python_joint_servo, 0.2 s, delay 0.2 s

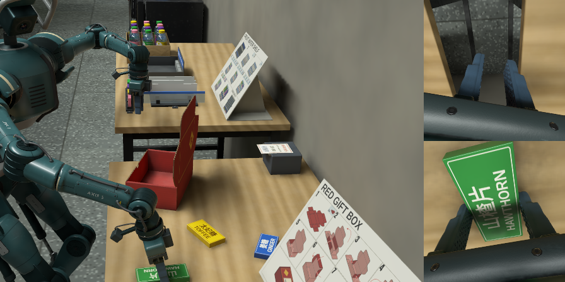R joints 76 49 -92 51 95 -62 -20, 598 -441 798, 22 8 -97, -36 93 -1, 57. L joints 100 81 -100 127 92 -89 46, 341 328 929, 0 -1 -100, 0 100 -1, 26. Torso joints 356. Base. Camera 842 -1582 1682, -11 91 -41, 99 13 4
right.servo_j([1.335, 0.854, -1.609, 0.897, 1.659, -1.084, -0.355])
right.gripper.move(0.057)
left.servo_j([1.753, 1.414, -1.741, 2.221, 1.600, -1.553, 0.806])
left.gripper.move(0.026)
torso.move(0.356)
base.move(0.000, 0.000, 0.000)

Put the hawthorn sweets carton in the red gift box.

right.servo_j([1.526, 0.962, -1.633, 1.150, 1.622, -1.234, -0.173])
right.gripper.move(0.047)
left.servo_j([1.754, 1.415, -1.740, 2.222, 1.602, -1.554, 0.806])
